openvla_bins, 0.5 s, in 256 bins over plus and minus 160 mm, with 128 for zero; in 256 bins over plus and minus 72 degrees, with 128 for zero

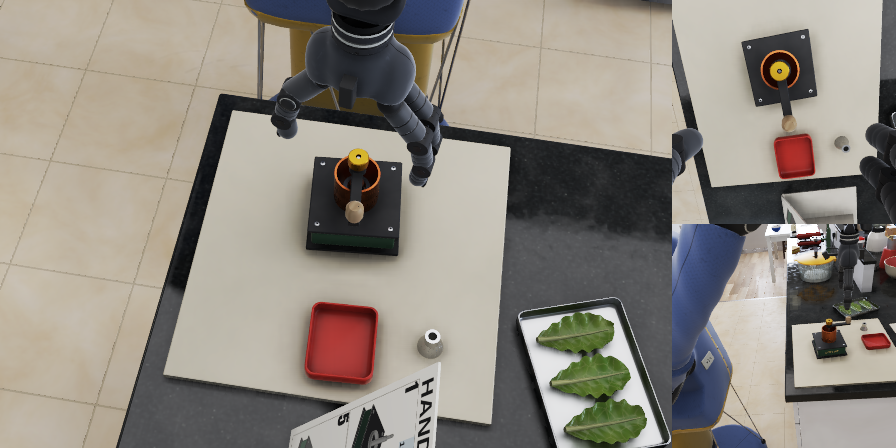R 21 -91 1057, -2 52 86, 95 27 -14, 136, tips 0 -80 177, 15 78 178, -15 78 178. Camera 1122, 2 -51 -86

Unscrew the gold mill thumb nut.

130 104 163 126 167 194 188 128 137 129 128 120 128 128 120 128
